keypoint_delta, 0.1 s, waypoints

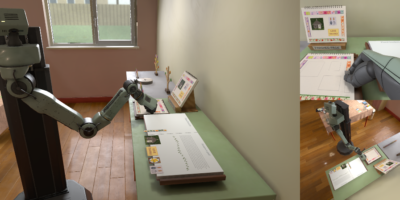R -1 556 1348, -6 82 57, 98 16 -13, 0, tips 26 47 148, 22 63 151, 8 52 85, -14 49 75. Base. Camera 559, 0 34 94, 100 -1 0

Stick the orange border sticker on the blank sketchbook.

R498508503494500499502501498t500501500i500501500m500500500r500500499 B500500500
